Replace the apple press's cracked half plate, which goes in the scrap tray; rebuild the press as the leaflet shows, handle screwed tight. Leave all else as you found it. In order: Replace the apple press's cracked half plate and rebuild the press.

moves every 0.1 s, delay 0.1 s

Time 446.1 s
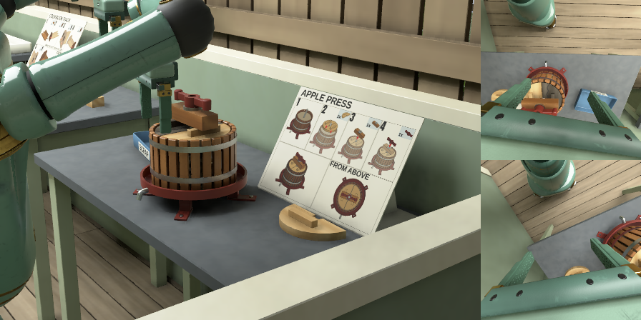C519 R458587568500600500458500591110e479530499 L420567655500600501457499590110e353536659

hold
B501501501
B503504503
R500500500 L500500500 B506508505
B510512508
B513515511
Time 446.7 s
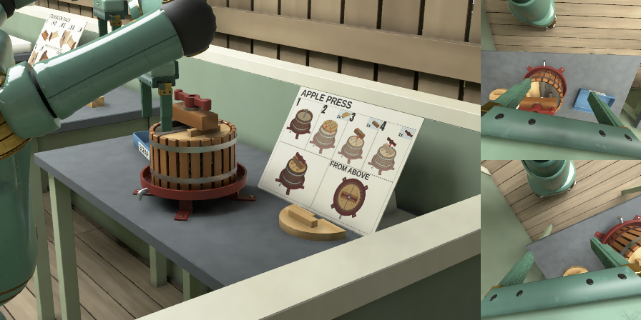C519 R458587572500600501457500590110e480530502 L420567658500600501456499590110e352536662

B515518513
B518522515
B520525517
B522527519
B523529520
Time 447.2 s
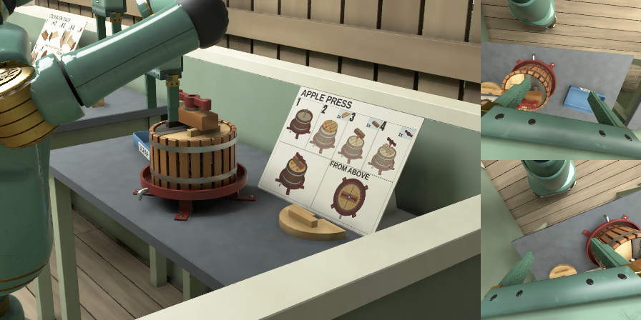C519 R459587591500600501452500588110e484530521 L415567676499600501451499587110e348536674

B524530521
R499499500 B525531521
B525531521
B525531521
B524530521
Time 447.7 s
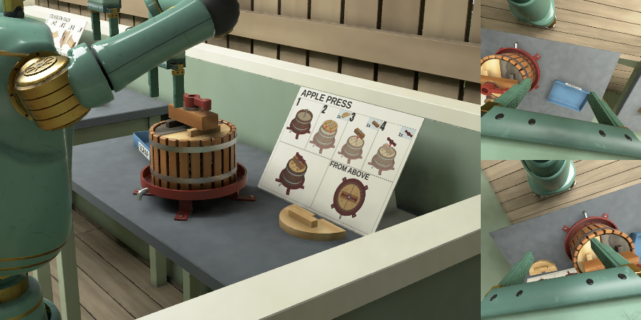C519 R458587620500600500445500584110e488530551 L408568700499600500444499583110e341536693

B523529520
L499499499 B521527518
B520524517
B518522515
B515519513
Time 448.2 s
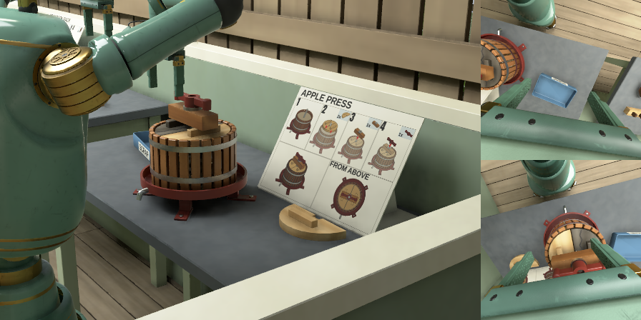C519 R455587644500600500440500580110e490530578 L399567721499600500439499579110e333536709

B512515510
B509511508
B506507505
hold
hold
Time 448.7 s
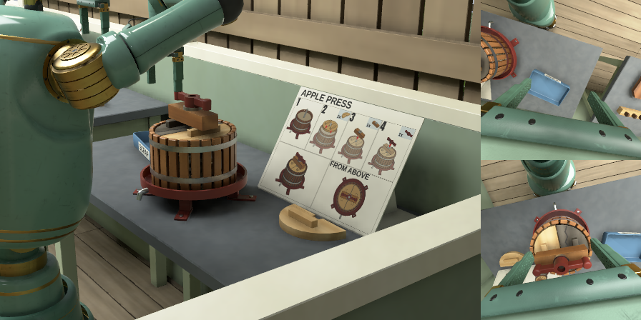C519 R453587655500600500437500578110e490530592 L395568730499600500436499577110e328536717

hold
hold
hold
R502500500500509500460 L504501500500503500462
R504500500499520500460 L509502499500507499500
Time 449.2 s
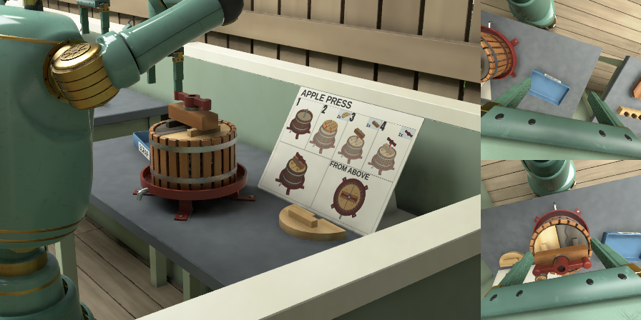C519 R453587655500600501439500579110e490530592 L395568729499600500437499577110e328536717

R506500501499530500460 L518505500500513499500
R508500502500537500460 L525509502500518500500
R509501502500540500460 L534511502500524500500
R509501501500541500462 L540513501500530499500
R508500501500540499500 L543514502500532499500
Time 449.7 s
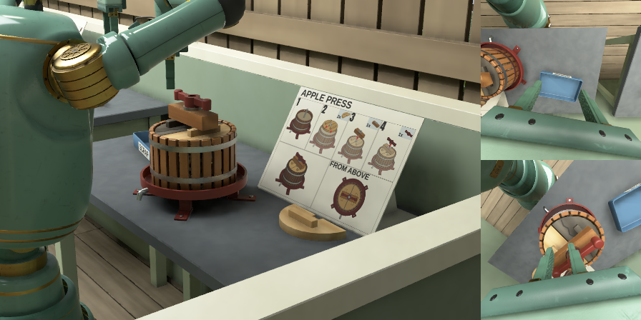C519 R457587655500600500497500600013e491531592 L408572730499600500466500594072e338536720

R508500502500540499500 L544515502500532499500
R508500502500540500500 L544515502501532499500
R508500502500541500500 L544514502501533499500
R508501502500541499500 L544514502500533499500
R508501502500540499500 L544515502500532499500
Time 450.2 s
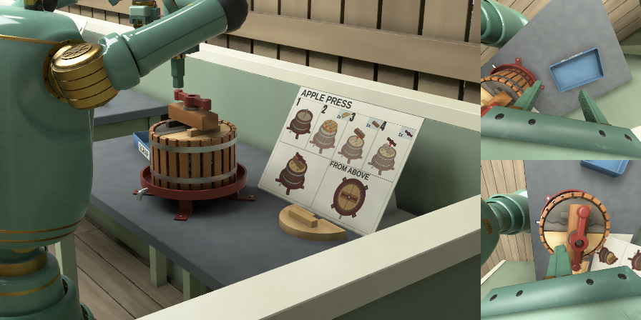C519 R462587657500600500567500574000e492533591 L432580732499600499526501597072e361541722

R508500502500540500500 L544515502501532498500
R508500501501540500500 L543513502501531498500
R508500501500541499500 L537511502501527499500
R508501501500539499500 L529510501501522499500
R506501502500533499500e502509502 L520507501501515499500
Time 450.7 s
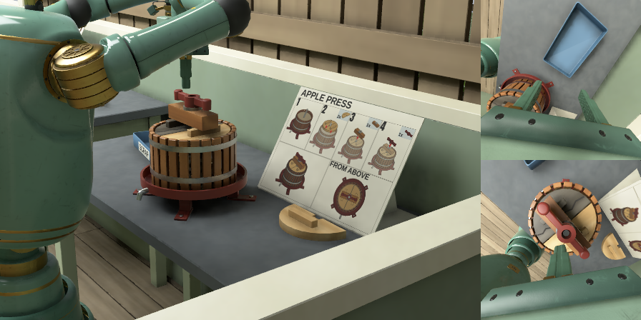C519 R466588658500600500600500507000e493536591 L454587733499600499572501569072e385549717

R505500501500525500500 L512503501501509499500
R502499500500513500500 L506500500501504499500
hold
hold
hold
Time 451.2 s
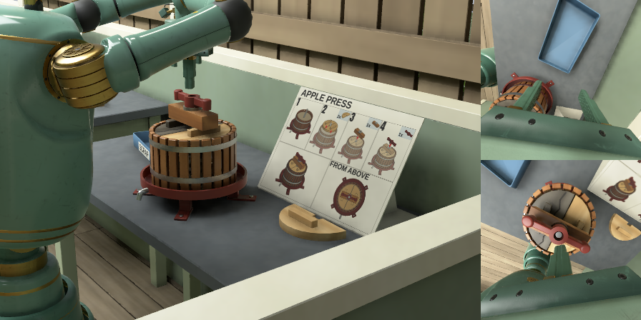C519 R468588658500600500597500477000e494538591 L459589733500600500580500560072e392551714

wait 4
L499499499
R499499499
L499499500
L499499500
hold
R499501496
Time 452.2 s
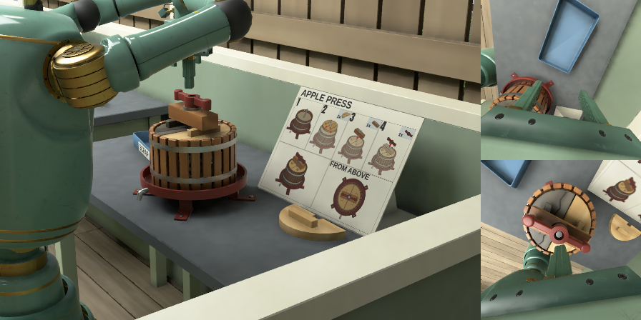C519 R468588658500600500597500477000e494538591 L459588733500600500580500560072e391551714

R498503489
R497507484
R497514482
R497518486
R498518493
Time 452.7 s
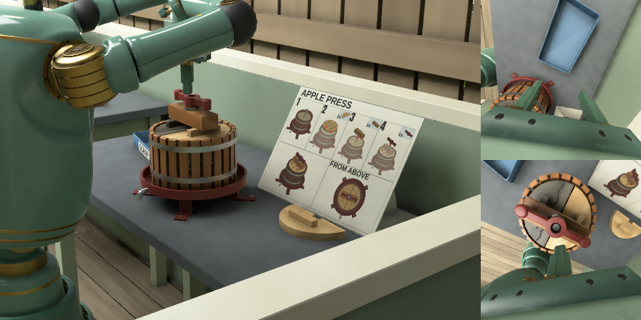C519 R467592652500600500597500477000e497540587 L458588733500600500580500560072e391551714

R504513499
R513506500
R522501504
R528499512
R526499526
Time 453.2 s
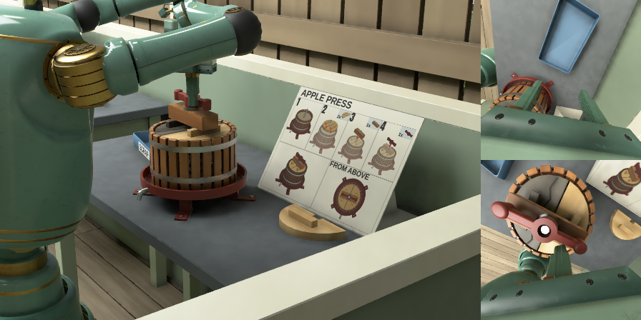C519 R472597651500600500597500477000e499544585 L458588733500600500580500560072e391551714

R518499540
R502499545
R482499542
R465499529
R454498510
